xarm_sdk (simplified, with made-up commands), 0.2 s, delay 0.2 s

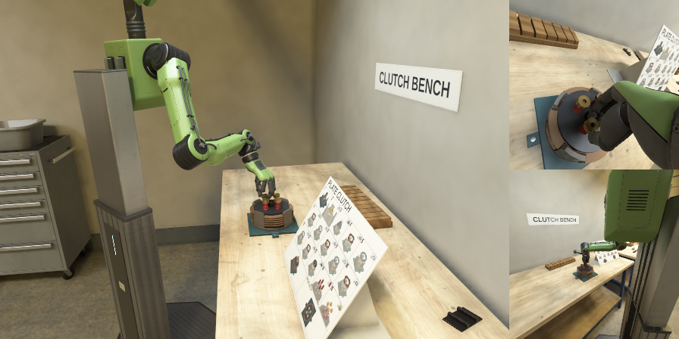R 272 -384 112, -1 10 -100, 2 -99 -10, 15, tips 10 34 123, 24 65 125, 6 62 124, -10 43 56. Base. Camera -659 -1279 646, 67 67 -32, 70 -71 -5
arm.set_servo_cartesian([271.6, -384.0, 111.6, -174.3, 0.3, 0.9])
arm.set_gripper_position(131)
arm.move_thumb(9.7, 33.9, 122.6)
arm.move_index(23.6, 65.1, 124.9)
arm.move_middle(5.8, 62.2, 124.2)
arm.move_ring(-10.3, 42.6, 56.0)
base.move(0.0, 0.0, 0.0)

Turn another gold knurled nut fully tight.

arm.set_servo_cartesian([272.2, -383.7, 111.5, -174.2, 0.3, 0.9])
arm.set_gripper_position(0)
arm.move_thumb(22.7, 63.9, 108.6)
arm.move_index(20.8, 47.5, 118.8)
arm.move_middle(5.5, 45.1, 116.3)
arm.move_ring(-10.3, 42.7, 56.7)
base.move(-0.2, 0.0, 0.0)
